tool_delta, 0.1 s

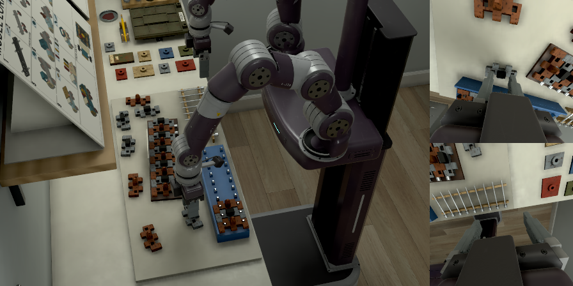R -48 1185 1485, 0 100 0, -22 0 98, 94. L -69 1269 979, 0 100 0, -35 0 94, 34. Base. Camera 1331, 0 72 69, 100 0 0

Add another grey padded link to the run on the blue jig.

R500500500500500500500 L500500508 B500500500
